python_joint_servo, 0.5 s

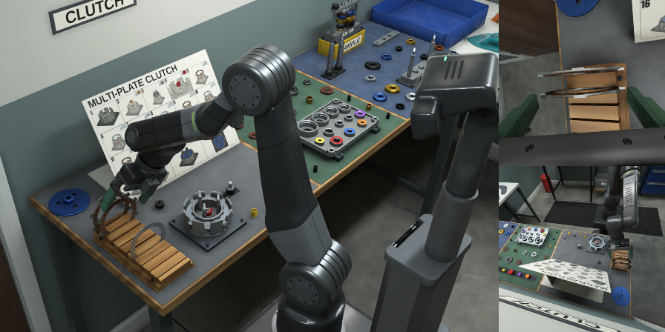R joints -12 27 94 29 37 -5, 555 115 970, 34 37 -87, 2 -92 -39, 110. Torso joints 434. Base. Camera -395 713 1945, 53 -58 -62, -73 -69 2
arm.servo_j([-0.214, 0.471, 1.647, 0.503, 0.643, -0.081])
arm.gripper.move(0.110)
torso.move(0.434)
base.move(0.000, 0.000, 0.000)

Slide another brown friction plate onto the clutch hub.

arm.servo_j([-0.215, 0.472, 1.647, 0.505, 0.641, -0.082])
arm.gripper.move(0.080)
